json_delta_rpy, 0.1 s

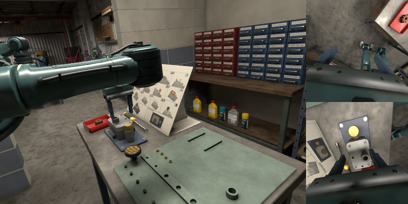R 473 -110 108, 0 0 -100, -93 38 0, 72. L 337 319 213, 0 0 -100, 0 -100 0, 110. Base. Camera 11 -631 376, 75 57 -33, 58 -81 -10

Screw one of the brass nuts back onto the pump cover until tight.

{"right": {"position": {"x": -3.5, "y": -21.8, "z": -1.0}, "rotation": {"roll": -0.3, "pitch": -0.2, "yaw": -0.1}, "grip": 0.29}}
